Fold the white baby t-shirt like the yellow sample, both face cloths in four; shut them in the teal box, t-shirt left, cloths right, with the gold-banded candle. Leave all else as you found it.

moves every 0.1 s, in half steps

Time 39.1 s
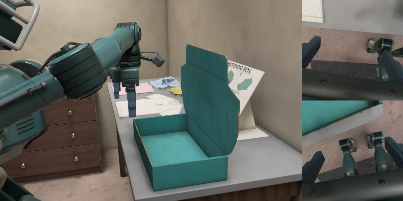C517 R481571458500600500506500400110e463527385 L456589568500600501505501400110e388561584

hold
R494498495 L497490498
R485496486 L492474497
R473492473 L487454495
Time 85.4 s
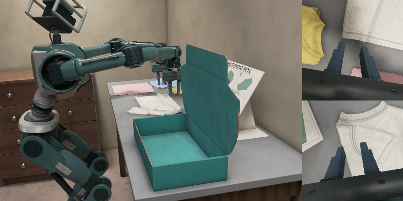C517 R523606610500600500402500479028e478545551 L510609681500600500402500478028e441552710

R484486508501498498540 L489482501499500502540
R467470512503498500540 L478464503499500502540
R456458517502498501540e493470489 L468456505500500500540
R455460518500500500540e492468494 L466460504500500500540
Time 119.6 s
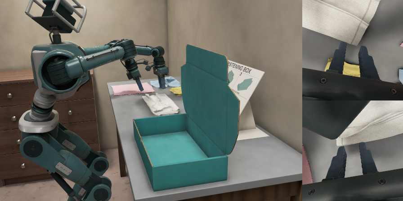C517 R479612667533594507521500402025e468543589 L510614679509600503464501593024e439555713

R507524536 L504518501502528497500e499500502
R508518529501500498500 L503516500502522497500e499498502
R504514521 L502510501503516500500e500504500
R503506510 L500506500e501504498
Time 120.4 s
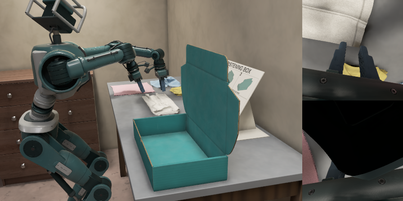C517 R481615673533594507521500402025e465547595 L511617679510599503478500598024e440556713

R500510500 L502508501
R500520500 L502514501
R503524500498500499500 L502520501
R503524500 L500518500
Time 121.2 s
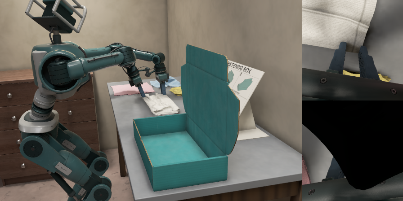C517 R481623673534594507521499402025e465551596 L511623679510599502479500598024e440559712

L498500499500500500500
hold
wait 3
R503502500 L502502501
R503506500 L502504501
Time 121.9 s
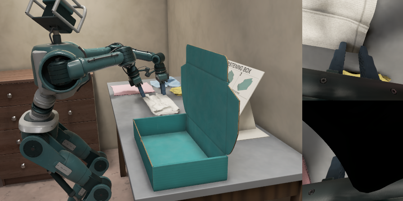C517 R481623673534594507521500402025e465552596 L511623679510599502478500598024e440559712

R503508500 L501508498
R502506501 L501508498
R502506501 L500508500
R502508501 L500508500
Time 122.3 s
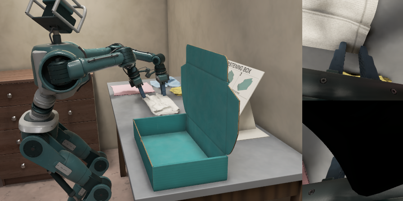C517 R482624673534594507521500402025e465552597 L511624679510599502478500598024e440559712

R503508500 L500508500
R503506500
L502506501
hold
hold
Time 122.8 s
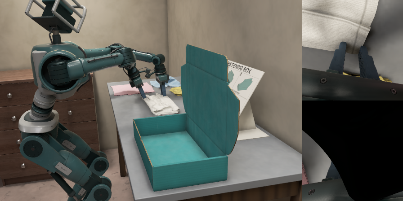C517 R482625673534594507521500402025e465553597 L511625679510599502478500598024e440560712

R500506500500500500490 L500506500500500500490
R503508500500500500490 L500508500500500500490
R502508501500500500490 L502508501500500500490
R500508500500500500493 L502506501499500502492
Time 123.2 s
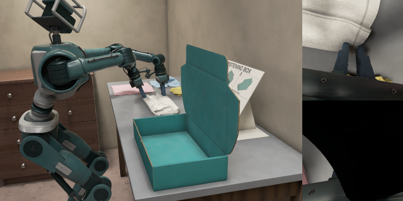C517 R482625673534594507521500402007e465553597 L511625679510599502478500598014e440560712

R500508500500500500494 L500508500499500502493
L500508500500500500495
hold
hold
hold
L500508500
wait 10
R500510500
hold
R500508500
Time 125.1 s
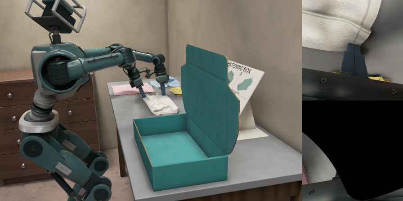C517 R482625673535594507521500402003e465553597 L511625679511599502478500598000e440560712

L502510501
hold
L500508500
hold
R500510500
hold
R500508500
hold
hold
hold
hold
hold
R500510500
hold
R500508500
hold
hold
hold
R500510500
hold
R500508500
hold
L500510500
hold
R500510500 L500508500
hold
hold
R500508500
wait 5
L502494501
L500486500
L501486498499500502500
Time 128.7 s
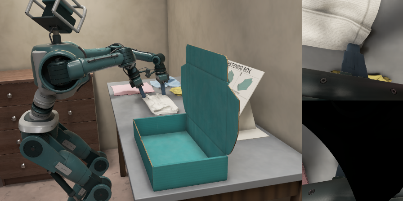C517 R482625673534594507521500402003e465553597 L511623679510599502478500598000e440559712

L498490496498500506500
L495496491498500509500
L494498488498500509500
L496500492
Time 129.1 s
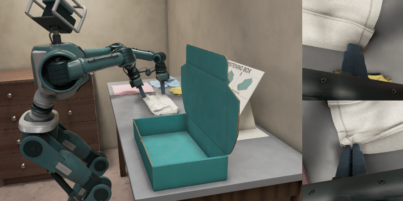C517 R482625673534594507521500402003e465553597 L511622678506600501478500598000e441559710

hold
hold
L501502498
L501502498500500500540
L501500498
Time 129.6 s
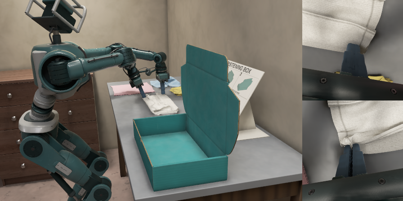C517 R482625673534594507521500402003e465553597 L510622677505600501478500598001e442559710

L501500498
L501498496
hold
hold
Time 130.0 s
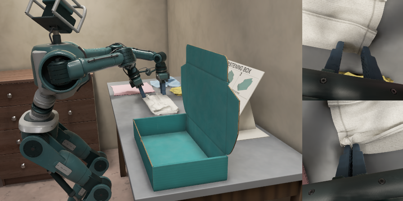C517 R482625673534594507521500402003e465553597 L510622676505600501478500598037e442559710

hold
hold
L502506501
L500510503
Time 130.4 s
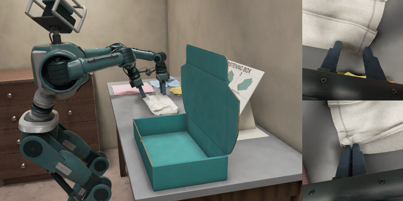C517 R482625673534594507521500402003e465553597 L511622676505600501478500598040e442559710

L499512504501500498500
L501510506
hold
hold
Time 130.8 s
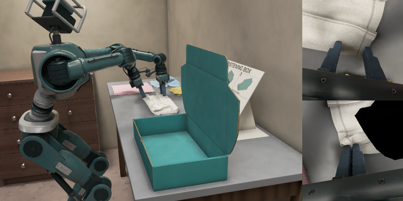C517 R482625673534594507521500402003e465553597 L510624677506600502478500598040e442560710

L500502500
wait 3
L502502501
L502506501
L500510500
L500512500
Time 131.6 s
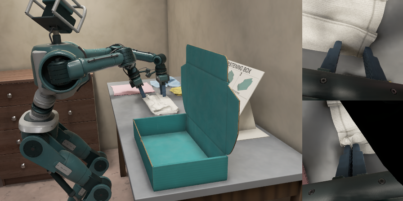C517 R482625673534594507521500402003e465553597 L510625677506600502478500598040e442560710

L502512501
L502514501
hold
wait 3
L500512500500500503490
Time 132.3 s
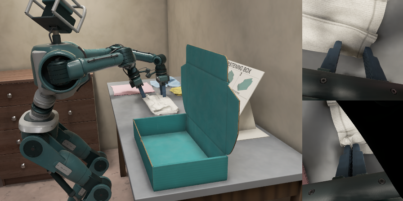C517 R482625673535594507521500402003e465553597 L511625677506600501478500598040e442561710

L500512500500500503490
L500512500500500500490
L499512502500500500490
L499512502500500500490
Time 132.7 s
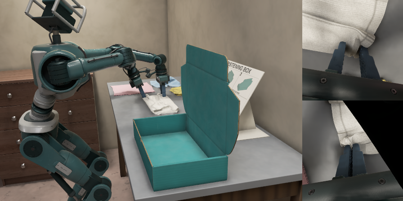C517 R482625673535594507521500402003e465553597 L511625677506600502478500598022e442561710

L499512502500500500490
L499512502500500500490
L500514503500500503494
L500514503500500503494
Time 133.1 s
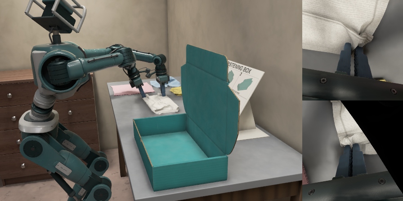C517 R482625673535594507521500402003e465553597 L511625677506600501478500598006e442561710

hold
L498512503
hold
L499514502500500500490
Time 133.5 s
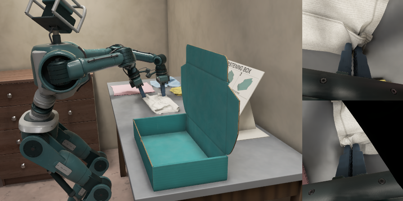C517 R482625673535594507521500402003e465553597 L511625677506600501478500598006e442561710

hold
hold
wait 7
R501498496 L498500499
R500488490 L501488493
